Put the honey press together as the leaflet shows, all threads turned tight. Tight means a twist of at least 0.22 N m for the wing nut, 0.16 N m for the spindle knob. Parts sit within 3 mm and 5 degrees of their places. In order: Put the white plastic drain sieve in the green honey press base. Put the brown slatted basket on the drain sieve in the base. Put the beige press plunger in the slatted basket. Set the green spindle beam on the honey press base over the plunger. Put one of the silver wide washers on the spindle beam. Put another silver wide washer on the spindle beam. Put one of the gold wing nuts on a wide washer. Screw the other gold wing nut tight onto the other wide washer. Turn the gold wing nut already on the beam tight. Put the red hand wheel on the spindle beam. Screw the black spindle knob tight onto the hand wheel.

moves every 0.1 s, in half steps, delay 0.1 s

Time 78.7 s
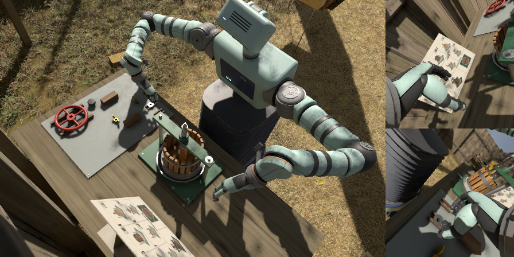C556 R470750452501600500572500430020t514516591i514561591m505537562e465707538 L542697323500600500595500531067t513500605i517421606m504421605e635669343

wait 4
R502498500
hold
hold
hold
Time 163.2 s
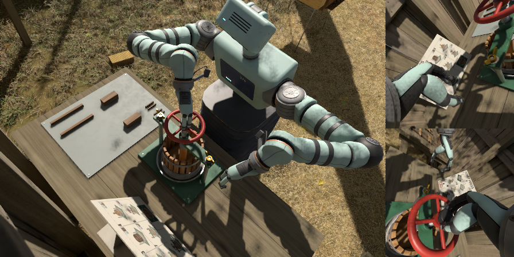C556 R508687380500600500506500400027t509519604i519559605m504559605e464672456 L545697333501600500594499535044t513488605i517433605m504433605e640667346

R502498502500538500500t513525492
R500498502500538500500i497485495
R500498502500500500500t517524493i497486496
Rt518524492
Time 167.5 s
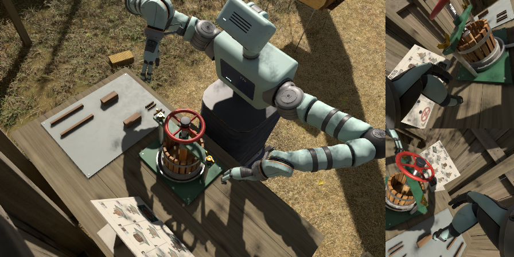C556 R478677424500600500467500406071t513497604i518580606m503581605e456664507 L553726346490599505599510504044t513489605i517433605m504433605e651666354

L497550551499530510500
L489542553499530510500
L486534554499530510500
L481530552499530510500
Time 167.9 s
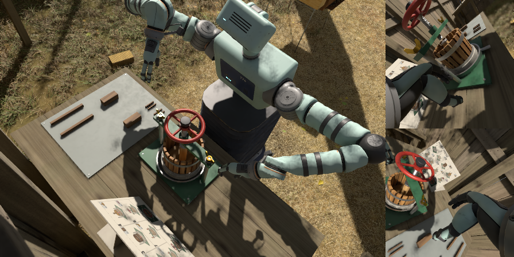C556 R478677424500600500467500406071t513497604i518580606m503581605e456664507 L552739358483598508596518480044t513489605i517433605m504433605e648670350

L481528550499530510500
L482526540499524508500
L481522530499518506500
L476524525498510504500e461526476
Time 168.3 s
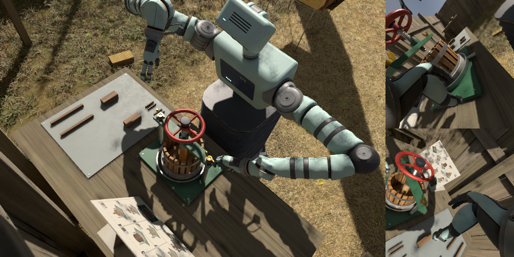C556 R478677424500600500467500406071t513497604i518580606m503581605e456664507 L548746368478597511588524460044t513489605i517433605m504433605e642677345

L472526521
L471524515
L475518509
L485508506
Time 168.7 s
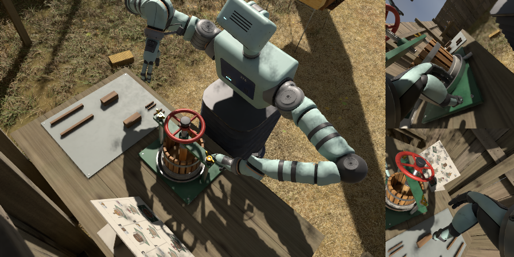C556 R478677424500600500467500406071t513497604i518580606m503581605e456664507 L542752372477597512586526456044t513489605i517433605m504433605e634682340

hold
hold
hold
L500498502
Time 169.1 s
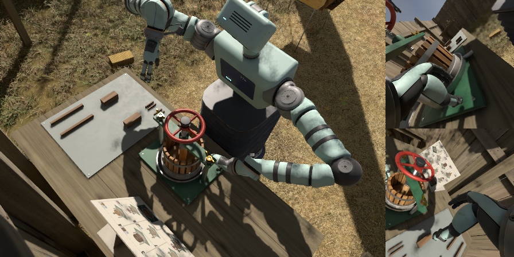C556 R478677424500600500467500406071t513497604i518580606m503581605e456664507 L540753373477597512586526456044t513489605i517433605m504433605e632683339

hold
hold
hold
L496498502
L492500503
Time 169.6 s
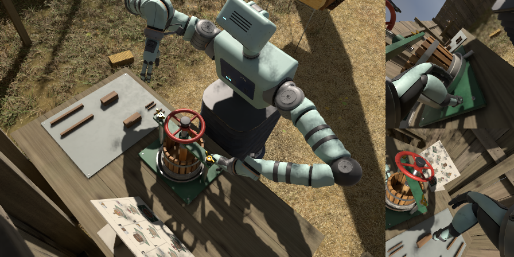C556 R478677424500600500467500406071t513497604i518580606m503581605e456664507 L540754373477597511586526456044t513489605i517433605m504433605e631684339

L490502505
L492500505
L492498503m499499500
L492498503
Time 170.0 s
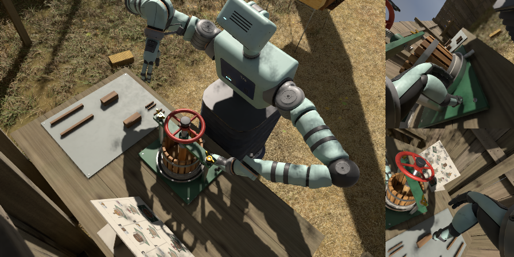C556 R478677424500600500467500406071t513497604i518580606m503581605e456664507 L538754373477597512586526456043t513489605i517433605m504433605e630685338

L494498503
L496498502
L496498502m500497500
hold
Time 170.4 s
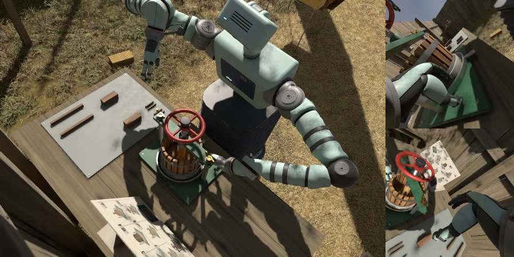C556 R478677424500600500467500406071t513498604i518580606m503581605e456664507 L537754373476596512586526456043t513489605i517433605m503434605e629685338

Lm500496500
L496498502
Lm499495500
hold
R498500502500498500500t500504500i500498500m500497500 L498498502m499494500
R492512499498492498500t500510500i500492500m500491500e491526493 L504496502
R487528493498482498500t500513500i500489500m500488500e488538501 L512490499
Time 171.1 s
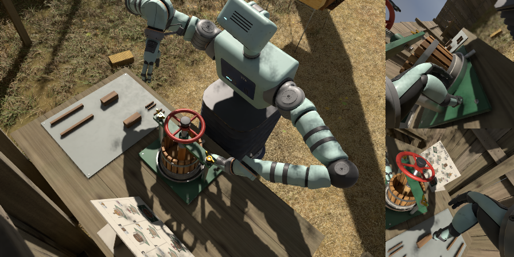C556 R478677424500600500468500405068t513499604i518579606m503579605e456664507 L537754373476596512586527456044t513489605i517433605m503433605e629685338

R482546486496474498500t500506500i500489500m500489500 L524480498
R480554482494468499500t500505500i500496500m500495500 L536468494m501502500
R480558482494464497500t500501500i500500499m501500500 L545462483500498498500m501503500
R478560480496464496500t500509500i500496500m500498500 L549456473500496496500
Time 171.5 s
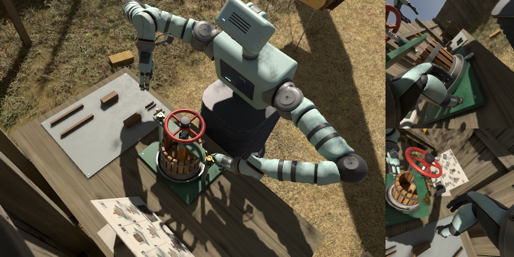C556 R473688420502600497489497401047t513509604i518569606m503568605e453674508 L543749371477597511586526456045t513489605i517433605m503430605e635681340

R476562478496466498500t500502500i500498500m500499500e490572485 L550456457499490492500m500502500
R476562478494466499500t500506500i500495500m500497500 L551458444499484490500
R476562478494464497500t500498500i500501500m500499500 L550458438497484490500
R478560480496464496500i500501500 L548458439497484488500
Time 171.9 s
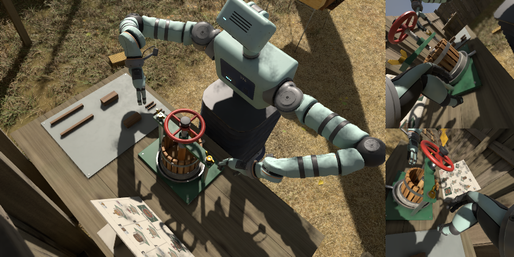C556 R468703415506600494516493402040t513514604i518566605m503567605e451689506 L555740360482598508591520464044t513489605i517433605m503432605e647671349

R480558480494464499500t500498500m500501500 L548460439497484488500
R482554480494464499500 L544462441497484490500
R484550482494466499500 L534470456499488492500
R488548481494466499500 L525480471499492494500
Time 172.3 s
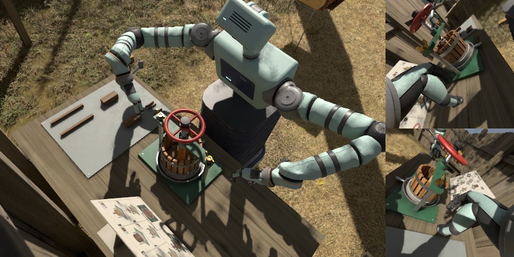C556 R463717409511599492546488412043t513512604i518567605m503567605e452705499 L565731346489599504596512476044t513489605i517433605m503432605e656663360

R492550479494466499500 L513488487
R495554474494468499500 L504494498
R501562468492470499500
R510568463490472497500
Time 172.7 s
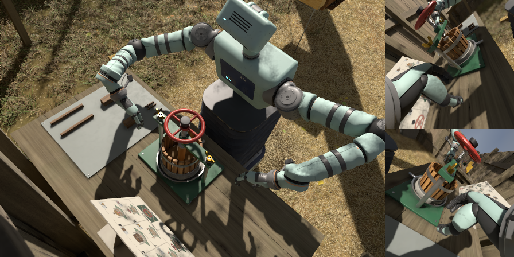C556 R462729404515598490564483425043t513512604i518567605m503567605e454712492 L567730344490599504597510477044t513489605i517433605m503432605e656662361

R520564462490472497500
R527558465490472497500
R527546473492476499500
R526536479494484499500
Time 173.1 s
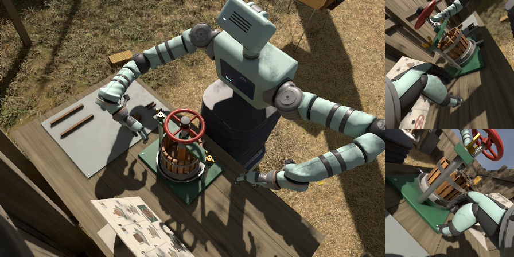C556 R466743395521597487578476442043t513512604i518567605m503567605e458721481 L567730344490599504597510477044t513489605i517433605m503432605e656662361

R529530485496492498500
R531530489
R531528491
R527522493
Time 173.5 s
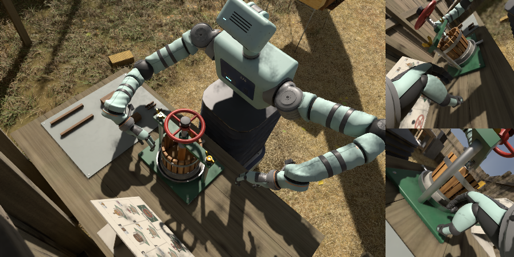C556 R473751391522597486581474447043t513512604i518567605m503567605e462726476 L567730344490599504597510477044t513489605i517433605m503432605e656662361

R516510498
hold
hold
hold
R504498502
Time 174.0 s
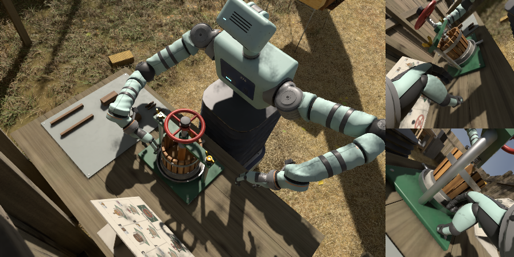C556 R476753390522597486581474447043t513512604i518567605m503567605e464729476 L567730344490599504597510477044t513489605i517433605m503432605e656662361

R510500499
R512500499
R510498501
R506496501
